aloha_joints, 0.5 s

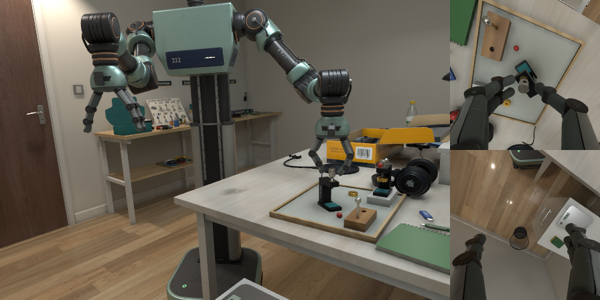R joints 48 -18 65 -13 -114 -82, 615 -85 1037, 0 0 -100, 0 100 0, 126, tips 0 -75 146, 12 74 147, -12 74 147. L joints 9 38 87 38 -96 75, 455 466 879, 0 -1 -100, -22 -98 1, 32, tips 0 25 145, 12 -24 147, -12 -25 146. Torso joints 801. Base. Camera 1317 338 1108, -96 -19 -19, -18 98 -6
[0.153, 0.668, 1.511, 0.669, -1.677, 1.315, 0.25, 0.000, 0.025, 0.145, 0.012, -0.024, 0.147, -0.012, -0.025, 0.146, 0.841, -0.321, 1.141, -0.234, -1.996, -1.426, 1.00, 0.000, -0.075, 0.146, 0.012, 0.074, 0.147, -0.012, 0.074, 0.147, 0.801, 0.000, 0.000, 0.000]

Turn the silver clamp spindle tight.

[0.160, 0.665, 1.502, 0.662, -1.680, 2.400, 0.18, 0.000, 0.021, 0.146, 0.012, -0.019, 0.147, -0.012, -0.021, 0.147, 0.840, -0.321, 1.141, -0.234, -1.997, -1.426, 1.00, 0.000, -0.075, 0.146, 0.012, 0.074, 0.147, -0.012, 0.074, 0.147, 0.801, 0.000, 0.000, 0.000]
